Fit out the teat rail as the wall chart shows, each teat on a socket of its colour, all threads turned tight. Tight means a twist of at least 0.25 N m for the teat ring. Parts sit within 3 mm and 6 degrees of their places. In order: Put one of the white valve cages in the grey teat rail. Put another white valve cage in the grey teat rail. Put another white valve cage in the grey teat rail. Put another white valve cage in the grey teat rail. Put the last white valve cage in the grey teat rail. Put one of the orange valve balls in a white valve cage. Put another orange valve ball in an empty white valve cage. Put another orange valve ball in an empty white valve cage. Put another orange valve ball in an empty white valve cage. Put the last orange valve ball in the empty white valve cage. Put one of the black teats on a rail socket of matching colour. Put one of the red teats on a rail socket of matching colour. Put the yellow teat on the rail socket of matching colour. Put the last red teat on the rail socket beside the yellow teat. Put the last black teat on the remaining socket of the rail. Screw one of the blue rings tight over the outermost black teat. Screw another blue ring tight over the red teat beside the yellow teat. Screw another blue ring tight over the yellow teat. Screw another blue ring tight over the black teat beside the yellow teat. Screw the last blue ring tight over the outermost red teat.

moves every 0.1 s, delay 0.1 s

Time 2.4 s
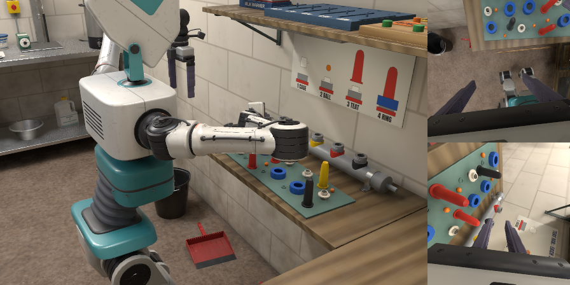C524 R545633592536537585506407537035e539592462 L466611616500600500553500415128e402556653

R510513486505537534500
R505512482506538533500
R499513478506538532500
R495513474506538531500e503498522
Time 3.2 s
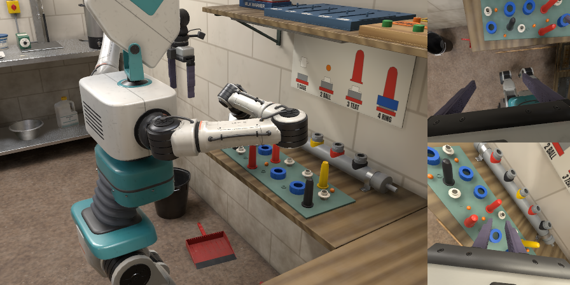C524 R544644573552578535583463458035e543592482 L466611616500600500553500415128e402556653

R476506470502542529500
R473504471501542529500e500501503
R471500474499540527500e500500500
R471497477498537525500e500501496
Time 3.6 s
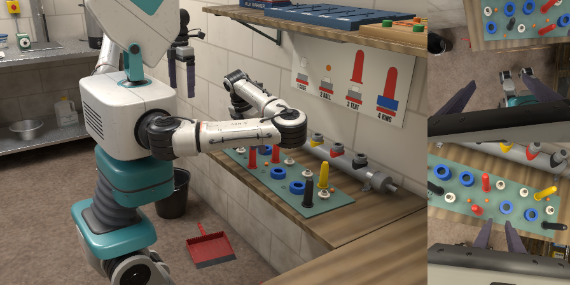C524 R533646560527596511550495413035e543593485 L466611616500600500553500415128e402556653

R475496482498530521500e499500495
R481495487497523516500e499492492
R488496492498514510500e498488494
Re499494497
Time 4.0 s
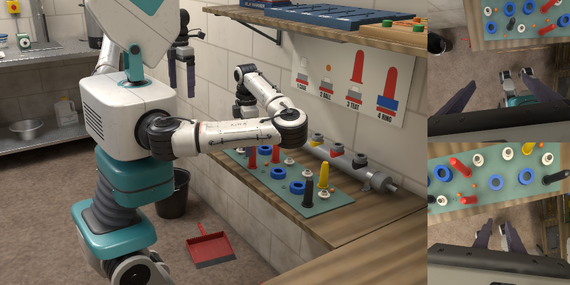C524 R524644553503600501513500401035e543592482 L466611616500600500553500415128e402556653

hold
hold
R500500500500500500500
Re501506501
Re502515503
